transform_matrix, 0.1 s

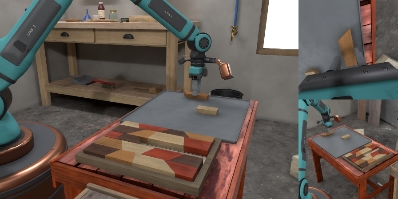R 704 538 596, 0 0 -100, 6 100 0, 38. Camera 939 -603 926, -36 88 -30, 93 38 -1
matrix: -0.998 0.059 -0.002 0.704 0.059 0.998 -0.002 0.538 0.002 -0.002 -1.000 0.596; gripper: 0.038

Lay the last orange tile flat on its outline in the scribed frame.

matrix: -0.998 0.059 -0.001 0.704 0.059 0.998 -0.001 0.538 0.001 -0.001 -1.000 0.617; gripper: 0.028
